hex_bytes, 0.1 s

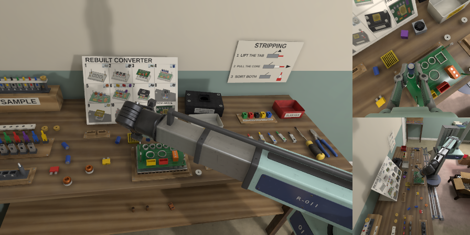R -49 647 651, 20 83 52, 93 2 -38, 16. Base. Camera 753, 6 64 76, 100 -9 0

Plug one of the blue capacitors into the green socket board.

80C8BF82580693F7E1FF9800800800
